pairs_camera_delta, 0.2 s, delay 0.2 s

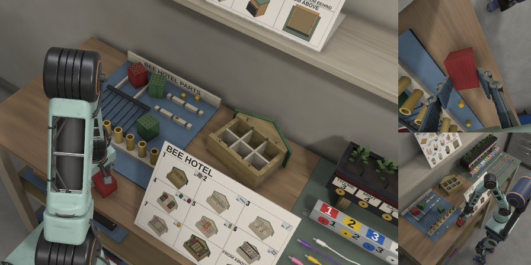R -310 132 1319, -15 42 90, -72 58 -39, 56. Base. Camera 1201, 9 -62 -78

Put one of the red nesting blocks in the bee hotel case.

position x=+0 y=+0 z=+0 grip=+18 | base forward=+0 left=+0 turn_left=+0.0
